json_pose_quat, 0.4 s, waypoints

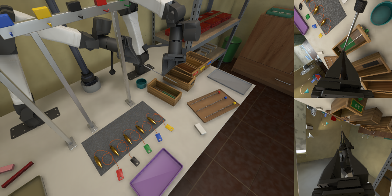R 193 200 956, 74 63 -23, -66 63 -40, 24. L 291 275 913, 30 -29 -91, -67 62 -42, 3. Camera 650 -97 1301, -54 41 -74, 62 78 -2
{"right": {"position": [0.193, 0.200, 0.956], "rotation": [0.616, -0.419, 0.661, 0.085], "gripper": 0.024}, "left": {"position": [0.291, 0.275, 0.913], "rotation": [0.080, -0.389, 0.896, -0.198], "gripper": 0.003}}

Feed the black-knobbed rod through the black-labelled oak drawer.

{"right": {"position": [0.212, 0.211, 0.950], "rotation": [0.613, -0.420, 0.663, 0.088]}, "left": {"rotation": [0.080, -0.390, 0.896, -0.197], "gripper": 0.000}}
